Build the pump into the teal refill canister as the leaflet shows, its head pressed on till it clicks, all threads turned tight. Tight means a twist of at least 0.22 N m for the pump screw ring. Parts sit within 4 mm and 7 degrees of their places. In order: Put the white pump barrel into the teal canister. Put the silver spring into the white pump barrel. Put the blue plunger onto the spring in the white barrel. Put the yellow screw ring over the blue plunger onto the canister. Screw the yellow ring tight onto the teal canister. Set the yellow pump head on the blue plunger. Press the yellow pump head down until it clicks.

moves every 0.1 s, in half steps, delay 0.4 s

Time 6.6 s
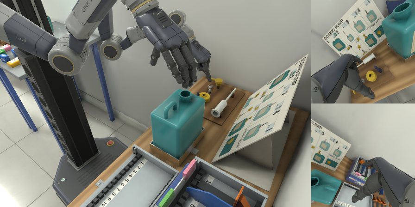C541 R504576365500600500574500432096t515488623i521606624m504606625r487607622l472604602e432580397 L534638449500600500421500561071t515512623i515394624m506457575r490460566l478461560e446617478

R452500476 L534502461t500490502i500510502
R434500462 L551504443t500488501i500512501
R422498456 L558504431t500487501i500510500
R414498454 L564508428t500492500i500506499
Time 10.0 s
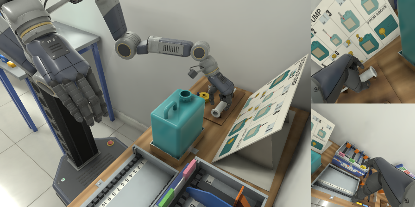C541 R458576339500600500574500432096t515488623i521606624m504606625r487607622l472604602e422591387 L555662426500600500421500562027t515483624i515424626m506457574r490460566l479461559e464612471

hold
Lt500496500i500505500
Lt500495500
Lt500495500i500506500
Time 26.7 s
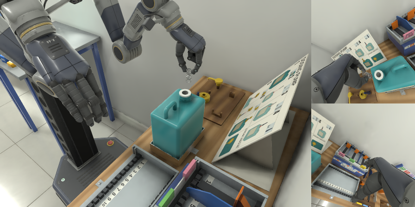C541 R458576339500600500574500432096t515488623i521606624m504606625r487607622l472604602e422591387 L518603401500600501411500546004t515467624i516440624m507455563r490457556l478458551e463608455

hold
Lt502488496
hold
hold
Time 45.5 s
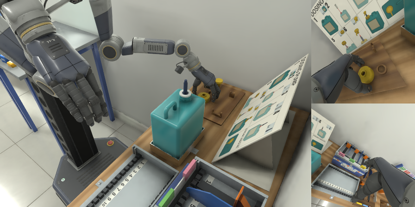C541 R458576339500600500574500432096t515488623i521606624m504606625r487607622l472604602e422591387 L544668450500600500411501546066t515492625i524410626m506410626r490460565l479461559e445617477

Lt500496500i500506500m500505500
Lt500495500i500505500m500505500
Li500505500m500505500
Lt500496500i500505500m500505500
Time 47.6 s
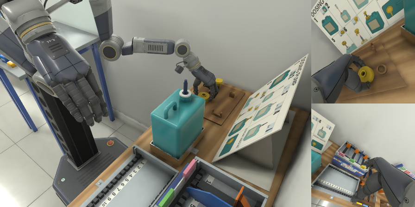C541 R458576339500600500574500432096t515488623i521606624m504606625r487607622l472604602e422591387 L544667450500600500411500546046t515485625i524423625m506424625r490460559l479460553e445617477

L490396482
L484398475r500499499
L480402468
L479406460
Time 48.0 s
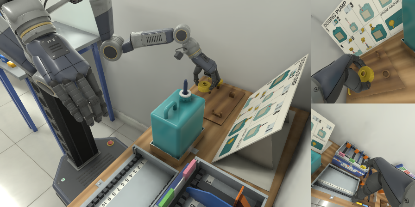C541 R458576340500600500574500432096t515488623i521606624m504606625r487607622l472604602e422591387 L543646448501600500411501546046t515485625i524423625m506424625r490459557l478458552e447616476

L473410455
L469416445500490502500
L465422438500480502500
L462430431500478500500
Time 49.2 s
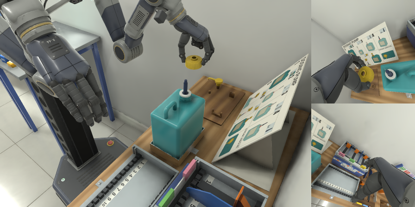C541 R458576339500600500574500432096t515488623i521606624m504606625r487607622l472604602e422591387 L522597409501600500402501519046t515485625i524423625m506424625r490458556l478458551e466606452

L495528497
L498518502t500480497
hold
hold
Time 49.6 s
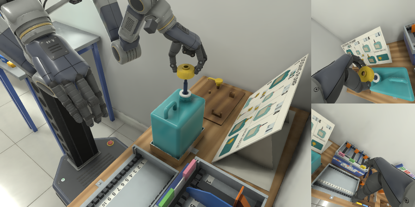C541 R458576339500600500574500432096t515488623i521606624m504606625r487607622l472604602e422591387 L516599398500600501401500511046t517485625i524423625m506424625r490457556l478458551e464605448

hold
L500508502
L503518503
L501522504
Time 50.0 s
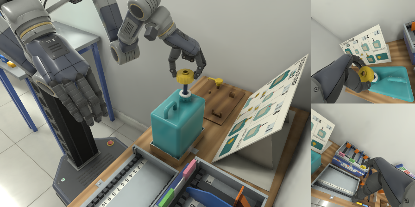C541 R458576339500600500574500432096t515488623i521606624m504606625r487607622l472604602e422591387 L516602398500600501401500511046t516485625i524423625m506424625r490457556l478458551e463606449

L498522502
L498520500
L498518500
hold
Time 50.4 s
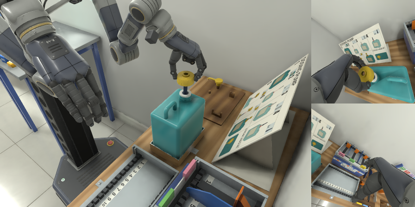C541 R458576339500600500574500432096t515488623i521606624m504606625r487607622l472604602e422591387 L517604399500600501401500511046t516485625i524423625m506424625r490457556l478458551e462607450

L498502502
hold
hold
hold
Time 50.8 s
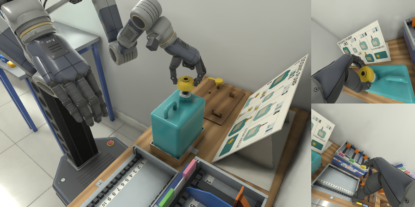C541 R458576339500600500574500432096t515488623i521606624m504606625r487607622l472604602e422591387 L517609399500600501401500511046t516485625i524423625m506424625r490457556l478458551e460608453

L498502500
L498506500
L498508500
L498508502
L498508502
L498510502
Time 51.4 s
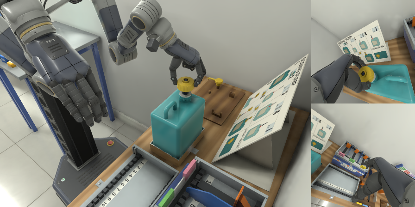C541 R458576339500600500574500432096t515488623i521606624m504606625r487607622l472604602e422591387 L517610399500600501401500511046t516485625i524423625m506424625r490457556l478458551e460609453

L498510502
L498508502
L498508500
L498510500
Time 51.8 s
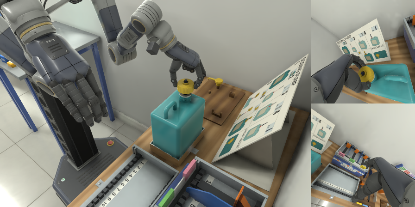C541 R458576339500600500574500432096t515488623i521606624m504606625r487607622l472604602e422591387 L517612399500600501401500511046t516485625i524423625m506424625r490457556l478458551e459609454

L498510502
L498508502
L498508500
L498508500
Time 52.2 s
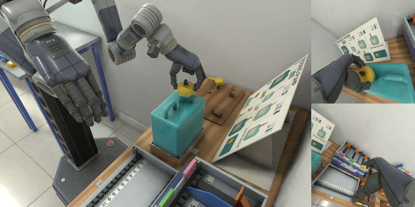C541 R458576339500600500574500432096t515488623i521606624m504606625r487607622l472604602e422591387 L517614399500600501401500511046t516485625i524423625m506424625r490457556l478458551e458610455

L498510502
L498510502
L498508500
L498508500
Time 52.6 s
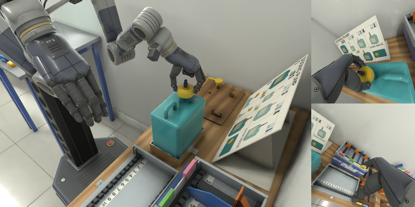C541 R458576339500600500574500432096t515488623i521606624m504606625r487607622l472604602e422591387 L517616399500600501401500511046t516485625i524423625m506424625r490457556l478458551e458611456

hold
hold
hold
L498504500500526500500t502474494i498512498m500511497
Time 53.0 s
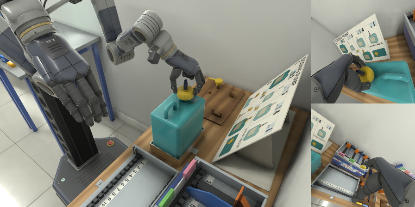C541 R458576339500600500574500432096t515488623i521606624m504606625r487607622l472604602e422591387 L517618399500600500401500511046t515486625i524424625m506424625r490457556l478458551e457611457

L498504500500554500500t502472494m500512497
L498506500500576502500i498513498
L498506500500592502500
L498506500500600500500
L498506500500602500500
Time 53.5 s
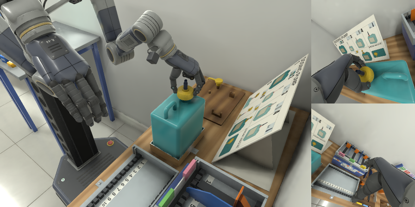C541 R458576339500600500574500432096t515488623i521606624m504606625r487607622l472604602e422591387 L517618399500600500402500519046t515485625i524424625m506424625r490457556l478458551e457612458

L496506501500602502500
L496504501500602502500
L496504501500602500500
L496506501500602500500
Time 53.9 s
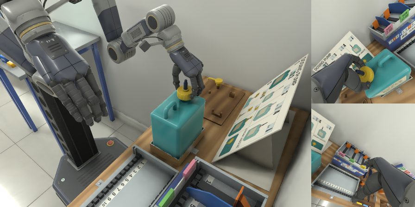C541 R458576340500600500574500432096t515488623i521606624m504606625r487607622l472604602e422591387 L517619399500600501441500580046t515485624i523424625m506424625r490457556l478458551e460612464

L496504501500602502500
L496504501500602502500
L496506501500602502500
L496504501500600500500e565436477
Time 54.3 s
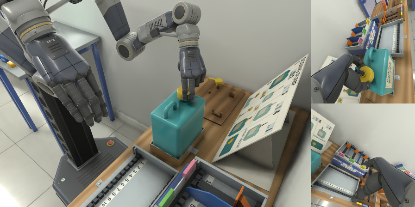C541 R458576339500600500574500432096t515488623i521606624m504606625r487607622l472604602e422591387 L517619398501600501513499599046t516485624i523424625m506424625r490457556l478458551e473606461

L496504501500586500500e564436494
L497504503500564502500e557440506
L497504503500536502500
hold
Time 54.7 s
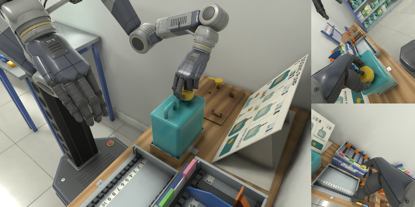C541 R458576340500600500574500432096t515488623i521606624m504606625r487607622l472604602e422591387 L517619398500600500572500570046t516485625i523424625m506424625r490457556l478458551e484597457

hold
L498498500500500500500t500473494i499513498
hold
hold
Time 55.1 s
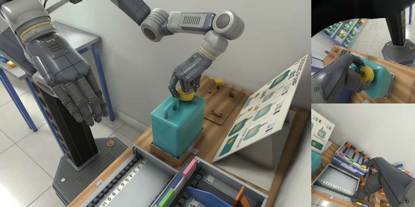C541 R458576339500600500574500432096t515488623i521606624m504606625r487607622l472604602e422591387 L516619398500600500596500528046t516485625i523424625m506424625r490457556l478458551e494586456

hold
L497502503t499477495i499512498m500511497
L497504503t500490499i499505500m500505499
L497504503502498500500t501500500i500499500m500499500
L498504502502492500500t501502500i500498500m500498500e507498511
L498504500500472500500t501502500i500497500m500497500e502510528
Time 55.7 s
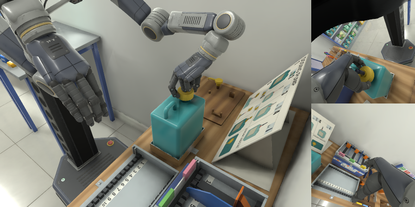C541 R458576339500600500574500432096t515488623i521606624m504606625r487607622l472604602e422591387 L517619398500600500596500528046t516485624i524423625m506424625r490457556l478458551e495586456

L498502500500450498500t501503500i500496500m500496500
L496498501500426498500t500504500i500495500m500495500r500501504l500501501
L496498501500408500500t499502500i500497500l501503503
L498498500500402500500r500502507l501502505
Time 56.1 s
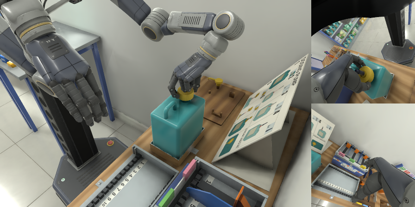C541 R458576339500600500574500432096t515488623i521606624m504606625r487607622l472604602e422591387 L517619398500600501594500533050t516487624i524421625m506422625r490457556l478458551e495587459

L498498500500402498500t499499500l500501503
L498498500500402498500r500500503l500500502
L498498498500402500500r500500502l500500502
L498498498500402500500r500500502
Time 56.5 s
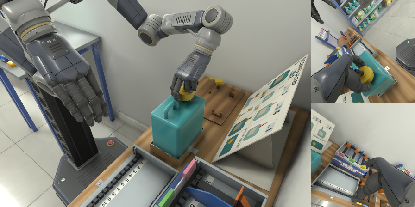C541 R458576340500600500574500432096t515488623i521606624m504606625r487607622l472604602e422591387 L516620398500600501559499581059t516491624i524417625m506417625r490458559l479461553e485600468

L498498500500400500500r500500502l501500502
L498498500500400500500r500500502
L498498500500402498500l500500502
L498500500500402498500l500500501
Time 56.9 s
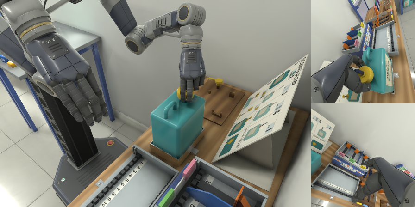C541 R458576339500600500574500432096t515488623i521606624m504606625r487607622l472604602e422591387 L517620398500600501488499599058t515490624i524417625m506417625r490459564l478461557e470609472

L498500500502404500500
L498498500502418500500
L500498500500436498500
L498500502500464500500
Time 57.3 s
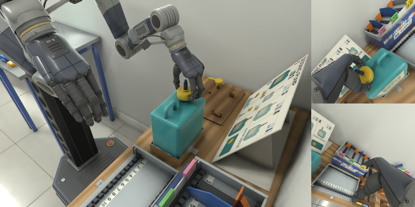C541 R458576339500600500574500432096t515488623i521606624m504606625r487607622l472604602e422591387 L517619398500600500429500570058t515490624i524417625m506417625r490459566l479461559e464612470

hold
L498498502502498500500
hold
hold
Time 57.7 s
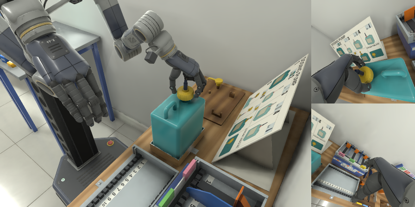C541 R458576339500600500574500432096t515488623i521606624m504606625r487607622l472604602e422591387 L517619398500600500401500513058t515490624i524417625m506417625r490459566l479461559e464610463

L498500500500502500500t500496500i500504500m500504500
Lt500495500i500505500m500505500
L498498500500504500500t500495500i500505500m500505500
L498498500500506500500t500501500i500505500m500505500
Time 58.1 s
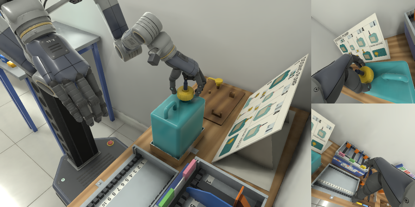C541 R458576339500600500574500432096t515488623i521606624m504606625r487607622l472604602e422591387 L517619399500600501401500510058t515490624i524417625m506417625r490459566l479461559e464610462

L498498502500508500500t500501500i500505500m501505500
L498498500500514500500t500499500i500501500m501501500
L498500500500532500500t500488499i500504500m500504499r500500498l500500499
L496500501500554500500t501478496i499508498m500508497r500500497l501500497
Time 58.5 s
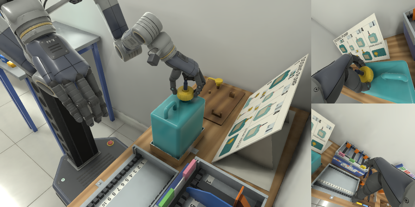C541 R458576339500600500574500432096t515488623i521606624m504606625r487607622l472604602e422591387 L517619398500600501401500513050t515487625i524422626m506422626r490459566l479461559e464610463

L496500501500574500500t501472494i499512497m499512496r500500497
L498500500500588502500r500500497l501499497
L500498500500596502500t501473494i499514497m500514496r500500497
L500498500498598500500i499514498r500500497l500500498
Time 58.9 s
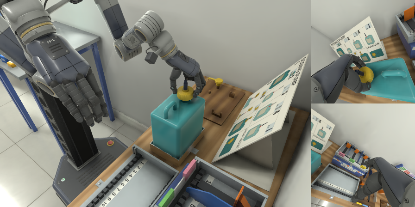C541 R458576339500600500574500432096t515488623i521606624m504606625r487607622l472604602e422591387 L517619398500600501405500531048t516486625i524424626m506423626r490459565l479461559e463611466

L498498500498598500500r500500497l500500498
L498498500500598500500
L498500500500598500500r500499497l500499498
L498500500500596500500
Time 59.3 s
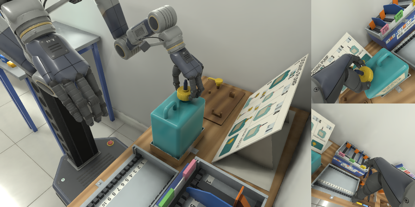C541 R458576340500600500574500432096t515488623i521606624m504606625r487607622l472604602e422591387 L517620398499600501438499578046t516485624i524424625m506423625r490459562l479460555e464612470

L498498500500596500500
L498500500500598500500r499499498l500499499
L498500498500598502500
L498498498502596502500
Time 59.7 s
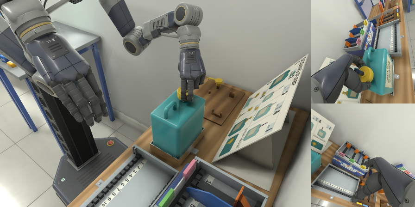C541 R458576339500600500574500432096t515488623i521606624m504606625r487607622l472604602e422591387 L517620398500600501517499599046t516485624i524425625m506424625r490459558l479460553e479604469

L498498500502582500500
L498498500500562500500
L498498498500536500500
Lt498473494r500499499
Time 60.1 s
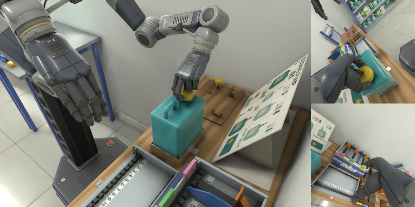C541 R458576340500600500574500432096t515488623i521606624m504606625r487607622l472604602e422591387 L516620398500600500579500562046t517485624i525424625m507424625r490458556l478459551e492591462

hold
hold
L498498500500500500500
hold
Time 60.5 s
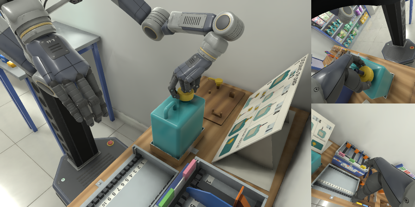C541 R458576339500600500574500432096t515488623i521606624m504606625r487607622l472604602e422591387 L516620398500600500596501528046t517485624i525424626m507424625r490458556l478458551e495586457

hold
hold
L498498498t499477496i498512498m499512497
L497498497503498497500t499490499i499505499m500505499
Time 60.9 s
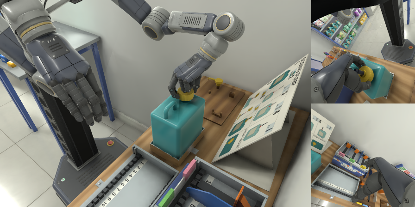C541 R458576340500600500574500432096t515488623i521606624m504606625r487607622l472604602e422591387 L516620399499600499596501527046t516485624i525424626m507423625r490457556l478458551e495586457

Lt500501500i500499500m500499500
L498498498502494500500t500502500i500498500m500498500
L498498498502472500500t500503500i500497500m500497500
L496500499502448500500t500503500i500497500m500497500
L496500501500426500500t499504500i500495500m500496500r500501504l500501502
L497498503500408500500t499502500i499496500l501502505
